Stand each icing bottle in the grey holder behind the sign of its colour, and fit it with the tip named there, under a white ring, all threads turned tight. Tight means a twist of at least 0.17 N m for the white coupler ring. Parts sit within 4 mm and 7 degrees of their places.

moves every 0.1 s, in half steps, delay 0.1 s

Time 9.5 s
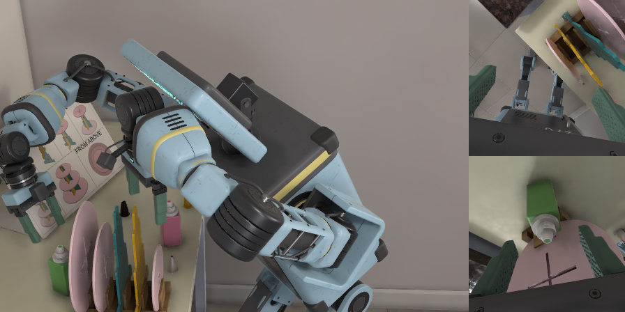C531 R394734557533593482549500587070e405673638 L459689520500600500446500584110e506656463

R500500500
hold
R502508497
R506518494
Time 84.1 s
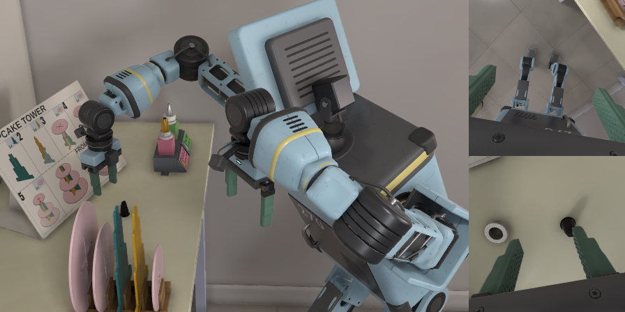C531 R413749623500600500542500591057e472673672 L509689519500600500446500584110e556657462

R469538416499444501500e449508427
R473532426499450501500
R478520446499464501500
R486512469500480500500
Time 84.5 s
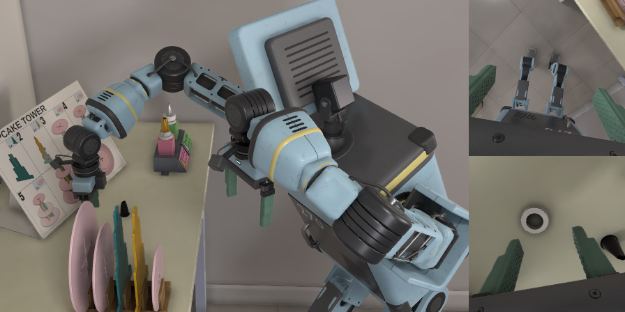C531 R407757606500600500503500600057e460674656 L509689519500600500446500584110e556657462

R495504486500490500500
hold
hold
hold
R499508501
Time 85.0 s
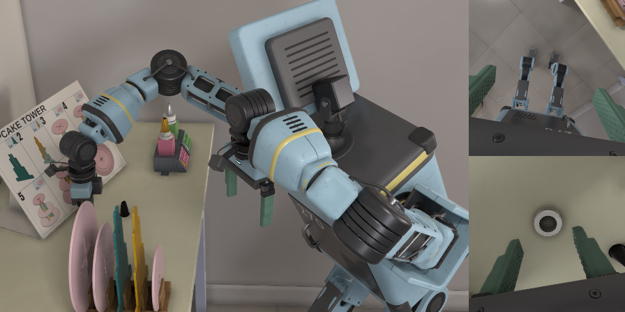C531 R405758603500600500496500600057e458674652 L509689519500600500446500584110e556657462

R499516504
R499528504
R497540503499500501500
R499546501
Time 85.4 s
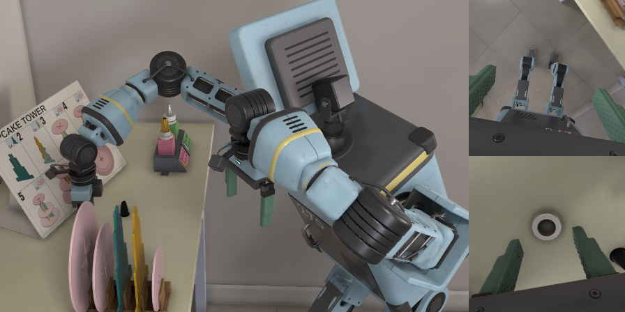C531 R405762604500600500496500600057e458676651 L509689519500600500446500584110e556657462

R500544500
R500532500
R500518500
R500508500
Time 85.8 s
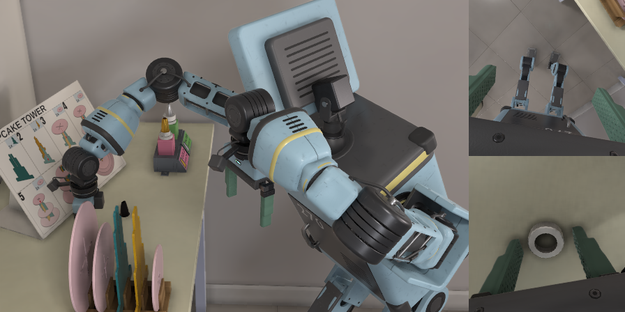C531 R405771604500600500496500600057e456680650 L509689519500600500446500584110e556657462

hold
hold
R500500500500500500479
hold
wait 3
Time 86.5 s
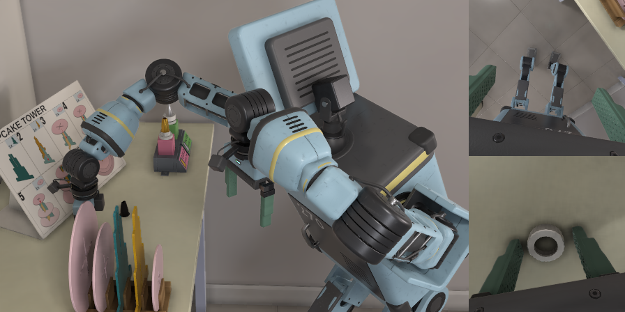C531 R405772604500600500496500600057e456680650 L509689519500600500446500584110e556657462

hold
hold
R500500500500500500497
hold
R500500500500500500497
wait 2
R500486500
R501472504500498500500
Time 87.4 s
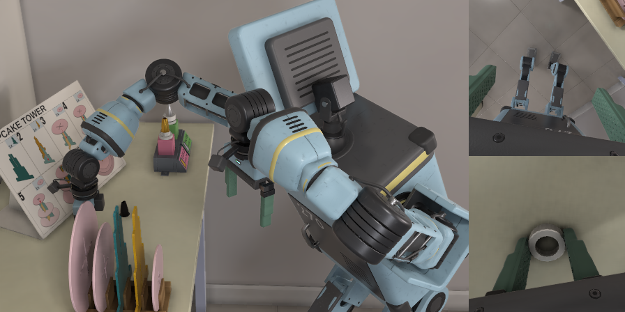C531 R405772604500600500496500600038e456680650 L509689519500600500446500584110e556657462

R514460526500478500500
R525454551500456500500
R531454570500440500500
R538456580500432500500
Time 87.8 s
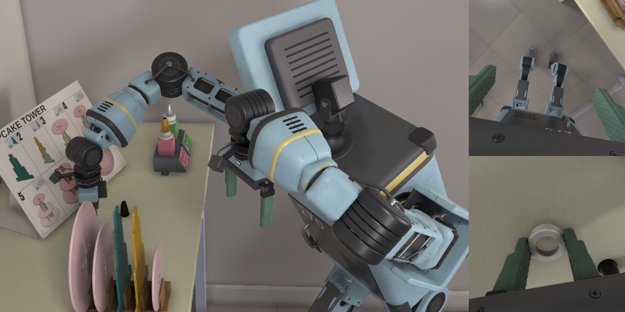C531 R408764610499600500480500598038e460678658 L509689519500600500446500584110e556657462

R541458583500430500500
R538458583501428499500
R534462576501434499500
R531466567501440499500
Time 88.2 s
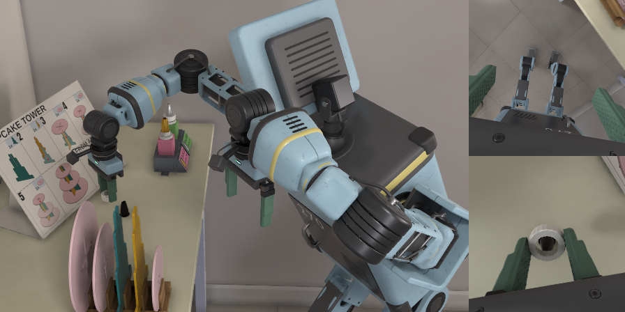C531 R416754628499600499433500574038e473686680 L509689519500600500446500584110e556657462

R531468564501440499500e535642539
R533464571501438499500e531644517
R534464576501440499500e527596508
R529470561501452499500e527532513
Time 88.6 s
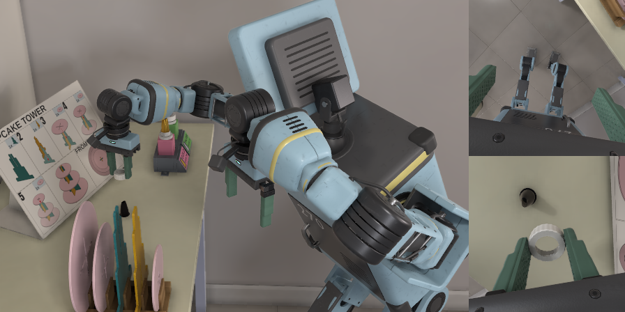C531 R423746643499600499407500536038e481715689 L509689519500600500446500584110e556657462

R525478551501462499500e528492520
R520478547503464500500e531478523
R520478544503464500500e529474522
R520478544501462499500e534474523
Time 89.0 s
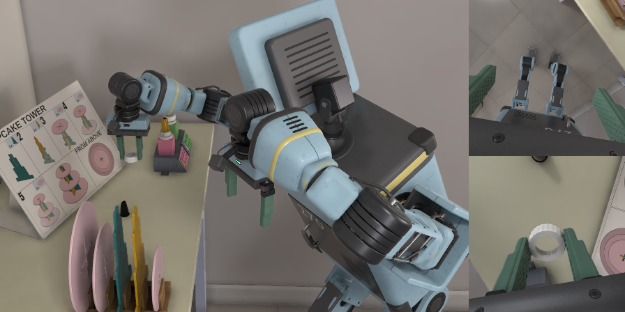C531 R429740655500600499400500503038e488718692 L509689519500600500446500584110e556657462

R520478544500462500500e535478522
R520476547500462500500e532478519
R523472553501456499500e536474520
R529468561500448500500e543470522
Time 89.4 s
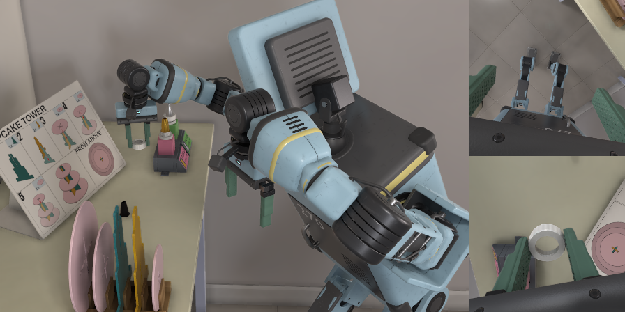C531 R433735664500600499403500474038e495713697 L509689519500600500446500584110e556657462

R531464567500444500500e551466521 Le501496501
R534462576500438500500e553462518
R538460580500430500500e555460516
R538458580500428500500e555462514
